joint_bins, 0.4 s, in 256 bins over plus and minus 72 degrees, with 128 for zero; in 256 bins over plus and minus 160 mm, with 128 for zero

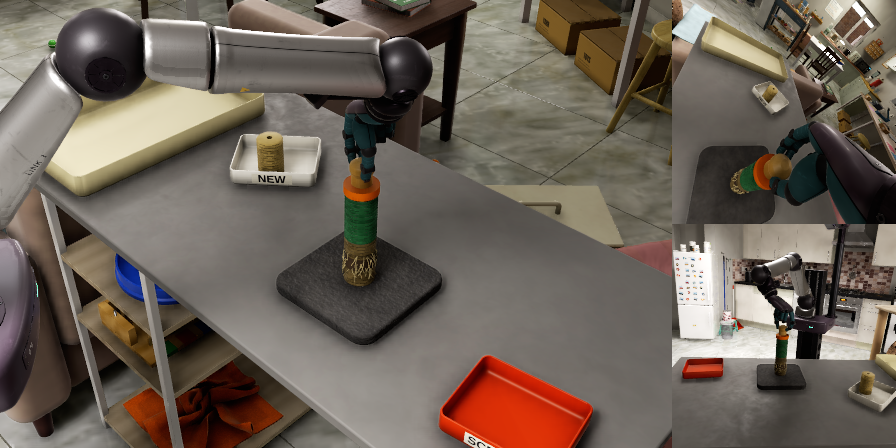R joints 1 46 4 54 35 80 -94, 645 122 245, 0 0 -100, 1 100 0, 31, tips 15 23 124, 24 69 125, 7 69 125, -10 42 56, -22 41 51. Torso joints 657. Base. Camera 371 -842 889, 19 78 -60, 97 -24 0

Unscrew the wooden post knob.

117 107 115 164 133 79 173 106 129 112 131 129 136 129 128 137 129 128 128 128 128 128 128 128 128 128 128
